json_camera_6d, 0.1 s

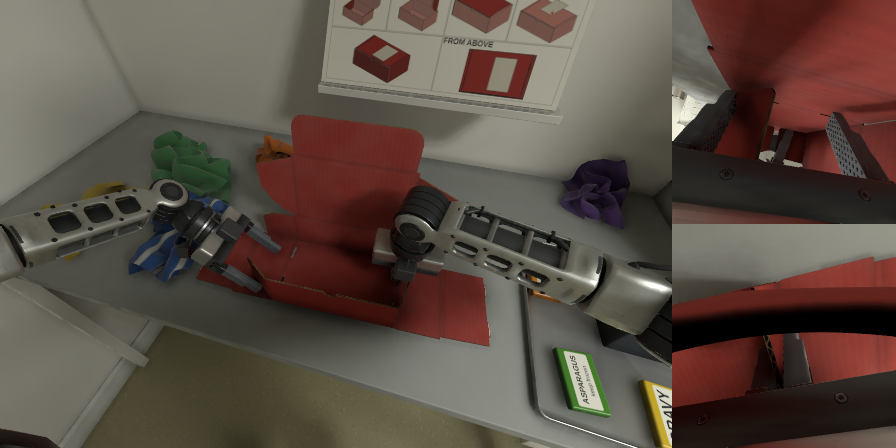R 122 99 578, 3 54 84, 97 19 -16, 3. L -140 82 584, 74 58 34, 24 -70 67, 85. Base. Head 9 49. Camera 1357, 0 -66 -75
{"right": {"position": [0.122, 0.099, 0.578], "rotation": [0.242, -0.822, 0.515, 0.970, 0.188, -0.156], "gripper": 0.003}, "left": {"position": [-0.140, 0.082, 0.584], "rotation": [-0.633, 0.414, 0.653, 0.240, -0.698, 0.675], "gripper": 0.085}, "base": [0.000, 0.000, 0.000], "head": [0.150, 0.850]}

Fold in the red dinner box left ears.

{"right": {"position": [0.124, 0.104, 0.583], "rotation": [0.241, -0.810, 0.534, 0.970, 0.186, -0.156], "gripper": 0.000}, "left": {"position": [-0.116, 0.063, 0.590], "rotation": [-0.633, 0.415, 0.654, 0.239, -0.698, 0.675], "gripper": 0.096}, "base": [0.000, 0.000, 0.000], "head": [0.150, 0.849]}
